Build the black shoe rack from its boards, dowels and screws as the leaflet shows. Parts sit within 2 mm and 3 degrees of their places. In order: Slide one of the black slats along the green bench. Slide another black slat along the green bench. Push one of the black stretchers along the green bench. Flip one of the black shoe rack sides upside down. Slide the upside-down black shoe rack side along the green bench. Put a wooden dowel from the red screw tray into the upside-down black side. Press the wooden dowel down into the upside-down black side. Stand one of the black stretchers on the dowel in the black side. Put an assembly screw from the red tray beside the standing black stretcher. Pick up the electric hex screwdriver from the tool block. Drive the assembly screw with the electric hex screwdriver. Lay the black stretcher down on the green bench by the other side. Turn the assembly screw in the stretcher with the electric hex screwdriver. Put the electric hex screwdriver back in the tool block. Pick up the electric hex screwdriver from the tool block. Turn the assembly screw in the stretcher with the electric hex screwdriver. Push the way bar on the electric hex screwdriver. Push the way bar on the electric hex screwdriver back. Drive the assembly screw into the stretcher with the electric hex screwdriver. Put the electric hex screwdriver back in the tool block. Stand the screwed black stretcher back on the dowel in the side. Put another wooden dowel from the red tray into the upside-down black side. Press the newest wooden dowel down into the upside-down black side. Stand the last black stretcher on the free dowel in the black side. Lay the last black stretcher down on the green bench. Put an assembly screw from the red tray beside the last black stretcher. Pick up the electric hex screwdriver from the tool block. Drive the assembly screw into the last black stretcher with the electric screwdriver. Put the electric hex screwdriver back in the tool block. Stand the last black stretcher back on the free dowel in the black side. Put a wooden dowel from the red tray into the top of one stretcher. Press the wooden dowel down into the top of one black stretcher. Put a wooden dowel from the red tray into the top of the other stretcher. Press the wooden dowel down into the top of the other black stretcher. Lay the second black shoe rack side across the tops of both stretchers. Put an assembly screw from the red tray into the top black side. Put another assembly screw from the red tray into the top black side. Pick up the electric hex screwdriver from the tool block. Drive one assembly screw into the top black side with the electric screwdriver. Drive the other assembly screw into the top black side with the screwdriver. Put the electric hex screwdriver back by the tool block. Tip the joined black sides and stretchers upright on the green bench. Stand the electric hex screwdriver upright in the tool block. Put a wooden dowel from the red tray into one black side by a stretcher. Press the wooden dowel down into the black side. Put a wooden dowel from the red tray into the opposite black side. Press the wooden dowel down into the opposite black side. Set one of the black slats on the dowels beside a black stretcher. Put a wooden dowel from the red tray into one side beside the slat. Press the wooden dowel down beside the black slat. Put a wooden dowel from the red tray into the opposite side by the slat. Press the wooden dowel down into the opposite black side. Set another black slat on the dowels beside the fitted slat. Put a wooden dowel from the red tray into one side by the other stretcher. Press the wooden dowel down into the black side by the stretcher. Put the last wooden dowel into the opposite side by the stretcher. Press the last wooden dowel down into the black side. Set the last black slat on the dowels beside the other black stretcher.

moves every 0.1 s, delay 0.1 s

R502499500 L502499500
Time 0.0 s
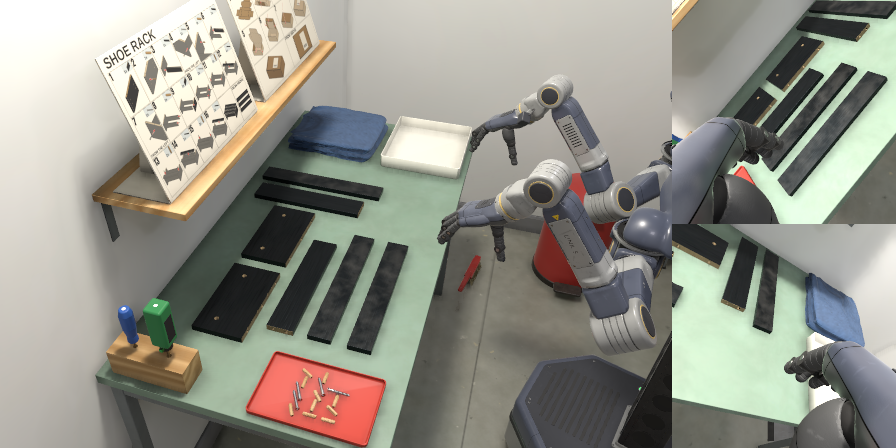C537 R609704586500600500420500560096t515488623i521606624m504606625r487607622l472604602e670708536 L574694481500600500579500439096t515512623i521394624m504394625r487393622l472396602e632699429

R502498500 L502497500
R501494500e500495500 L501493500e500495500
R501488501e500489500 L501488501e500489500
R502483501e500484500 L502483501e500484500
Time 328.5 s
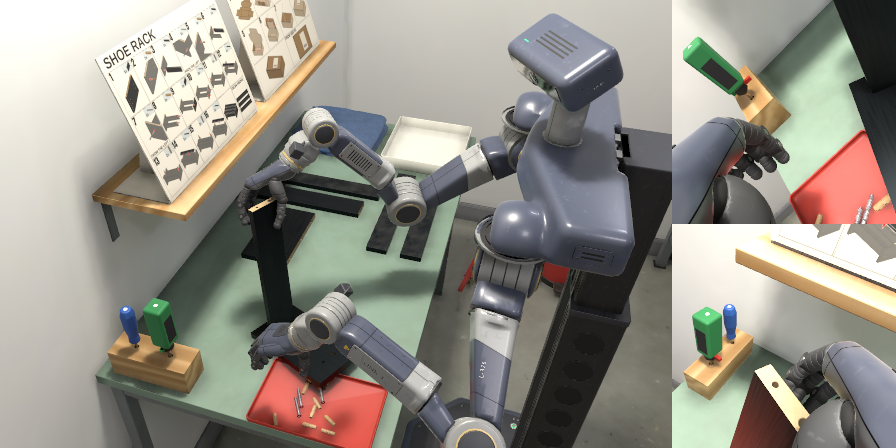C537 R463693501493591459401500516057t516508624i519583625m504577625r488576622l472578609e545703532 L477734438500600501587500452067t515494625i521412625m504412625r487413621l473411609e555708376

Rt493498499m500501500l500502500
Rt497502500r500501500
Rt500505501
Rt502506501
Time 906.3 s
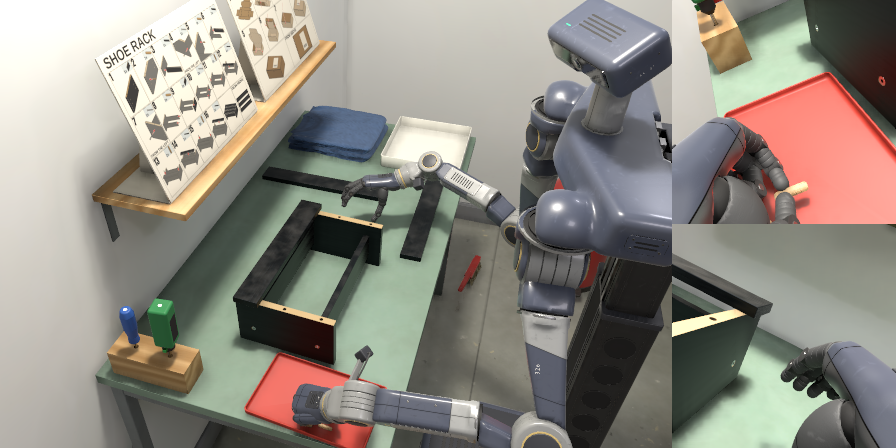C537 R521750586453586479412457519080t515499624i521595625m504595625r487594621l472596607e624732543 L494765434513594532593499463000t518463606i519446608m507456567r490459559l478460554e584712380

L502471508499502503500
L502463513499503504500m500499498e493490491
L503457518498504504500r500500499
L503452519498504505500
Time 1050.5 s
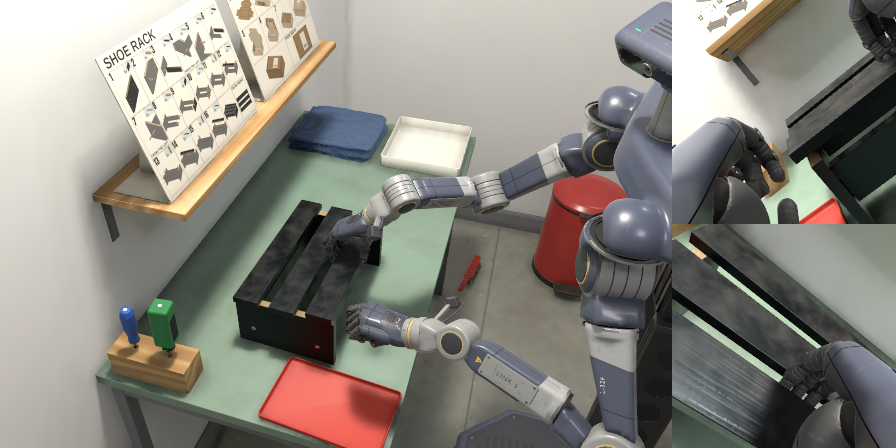C537 R510732512501600499406501535053t515513624i520581625m504581625r488581621l472577609e597707545 L514733456451583526573555460007t518469606i518437608m506456574r490460566l479461560e612715376

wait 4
Rt504546485i500475495m500485497r500494500 L498499502499501498500t500498500i500502500
Rt501518497i500490499m500494499r500498500 L495498505498501496500t500495498i501505498m500500499r500500499l500500499
Rt500499500i500501500m500501500r500501500l500501500 L492498507496501494500t500498500i500502500m500500501r500499500l500499500
Rt500498500i500502500m500502500r500502500l500502500 L490497508495502493500t500494497i501506497m500500499r500500499l500499499
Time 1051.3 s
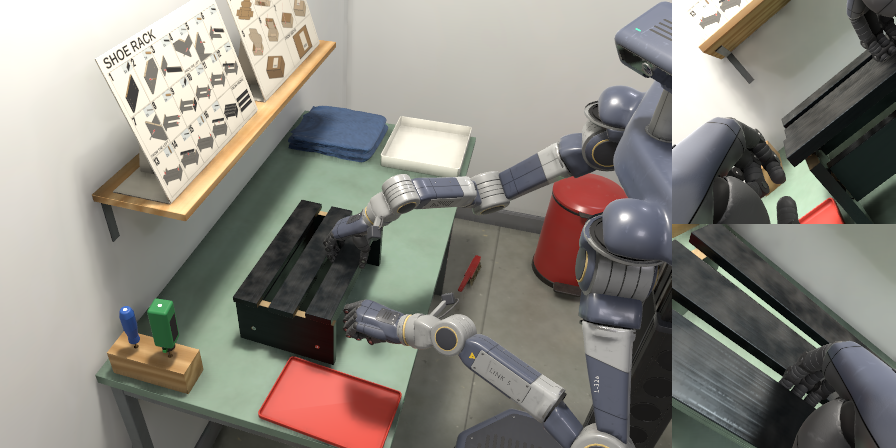C537 R510732512501600499406501535054t515512624i521581625m504581625r487582621l472577609e597707545 L512732458455586525575551458003t518466605i518440607m506456574r490460566l479461559e608714375

Rt500498500i500503500m500503500r500503500l500504500 L490496509495502492500t500502501i500499501m500500501r500500501l500500501
Rt500498500i500504500m500504500r500504500l500505500 L489496510495502492500t500502501
Rt501489499i500510500m500511500r500511500l501509500 L489496510495502492500i499497502
R502499501t500491499m500509500r500509500l501509500 L489495510495502492500
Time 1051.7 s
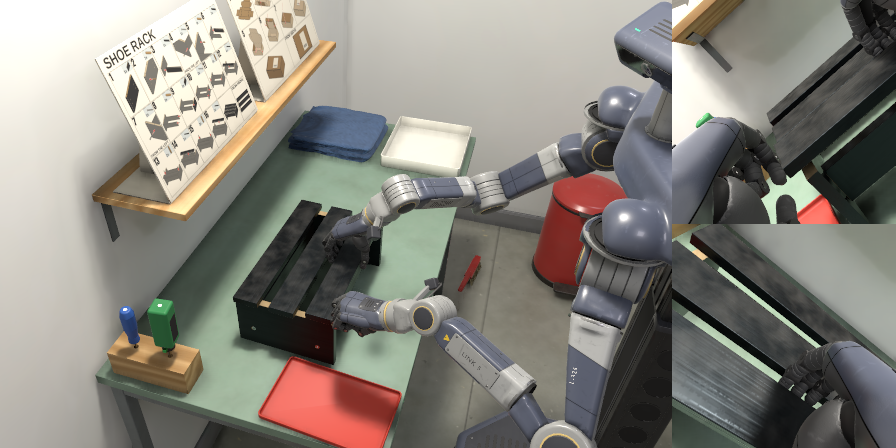C537 R510732512501600499406501535062t515508624i521585625m504585625r487586621l472581610e596706545 L507731461467593519579538452003t518466606i519440607m506457575r490460567l479461560e591709374

R502495501t500495500i500504500m500504500r500504500 L489496510495501492500r500500499
R502489502t500501500i500499500m500498500r500499500l500505499 L489496510495501493500
R504483504r500498500 L489496510495502493500
R508480509t500502500 L489496510495502492500
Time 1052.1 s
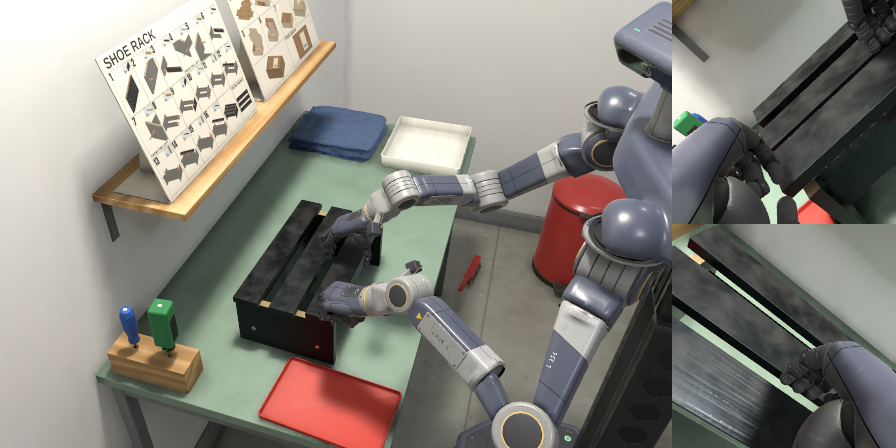C537 R510729512501600499406502535074t515502624i521591625m504591625r487592622l473590609e596706545 L502730465479597512582524447004t518467606i518439608m506457575r490460566l479461560e575701377

R515486519 L489496510495502492500
R521494529 L489497511495502492500
R526499537 L488497511495502492500
R528499541e528513520 L489497510495502492500
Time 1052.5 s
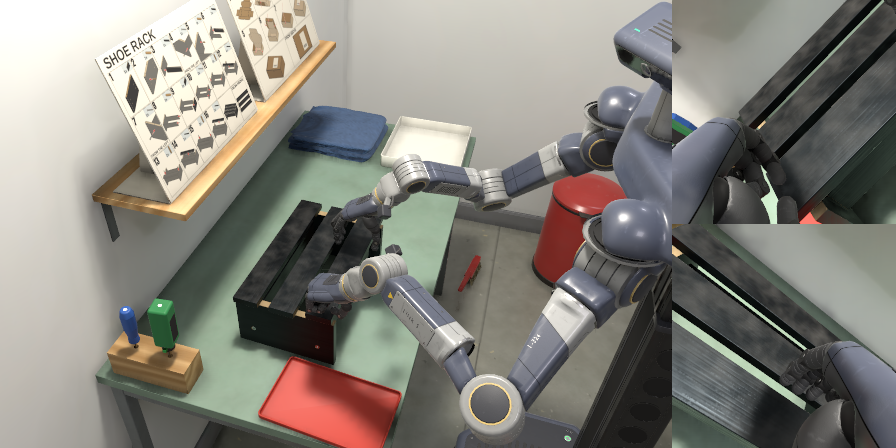C537 R517724522501600499406501535073t515503624i521591625m504590625r487591622l472592608e600707549 L497729469493600505582509443004t518467606i518439608m506457575r490460566l479461560e562692382

R529499542e530512519 L493501507496501494500
R529499541501500500500e531513515 L497506504498501497500
R528499539e529512511 L500507501
R525499534501500500500e526510508 L501505500
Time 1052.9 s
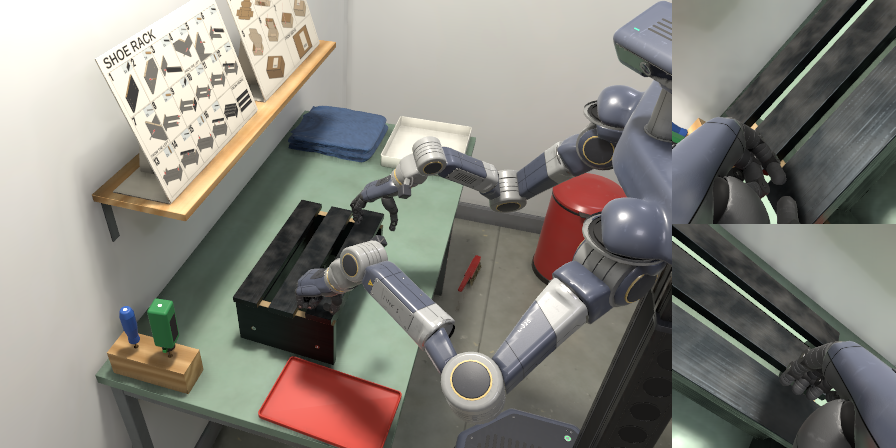C537 R529724540500600499406501535073t515503624i521591625m504590625r487591622l472592608e613714557 L494731472501600500581500441004t518467606i518439608m506457575r490460566l479461560e555688388

R519502526e520508505
R513505518500500500500 L501501500
R507507510
R503507504
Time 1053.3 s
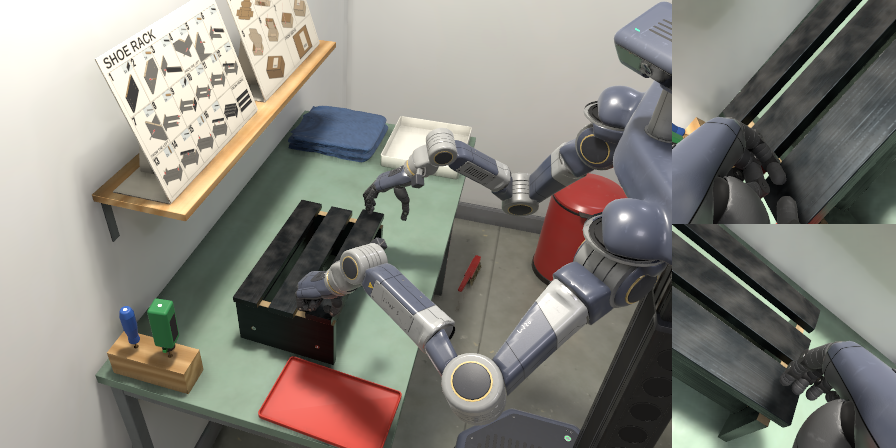C537 R536725551500600500406500535073t515503624i521591625m504590625r487591622l472592608e623718559 L494732472500600500581500441004t518467606i518439608m506457575r490460566l479461560e555688389

R501505500
L501499500
hold
hold
hold
